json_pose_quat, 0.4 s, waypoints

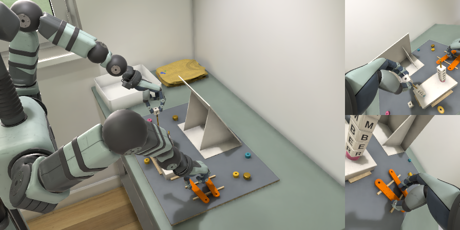R 508 -177 812, 0 0 -100, 99 15 0, 35, tips 13 15 104, 20 63 105, 6 63 105, -8 34 55. L 477 54 974, 0 -30 -95, -100 0 0, 17, tips 12 -23 105, 21 -52 106, 6 -52 105, -9 -34 53. Base. Camera 187 -862 1629, 29 76 -58, 91 -40 -7
{"right": {"position": [0.508, -0.177, 0.812], "rotation": [0.001, 0.650, 0.760, 0.001], "gripper": 0.035, "thumb": [0.013, 0.015, 0.104], "index": [0.020, 0.063, 0.105], "middle": [0.006, 0.063, 0.105], "ring": [-0.008, 0.034, 0.055]}, "left": {"position": [0.477, 0.054, 0.974], "rotation": [0.110, 0.697, -0.700, 0.107], "gripper": 0.017, "thumb": [0.012, -0.023, 0.105], "index": [0.021, -0.052, 0.106], "middle": [0.006, -0.052, 0.105], "ring": [-0.009, -0.034, 0.053]}, "base": [0.000, 0.000, 0.000]}

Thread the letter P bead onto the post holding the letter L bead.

{"right": {"position": [0.508, -0.177, 0.804], "ring": [-0.008, 0.034, 0.054]}, "left": {"position": [0.478, 0.055, 0.972], "rotation": [0.109, 0.694, -0.704, 0.104], "gripper": 0.014, "thumb": [0.013, -0.025, 0.104], "index": [0.020, -0.051, 0.105], "middle": [0.006, -0.051, 0.105]}}
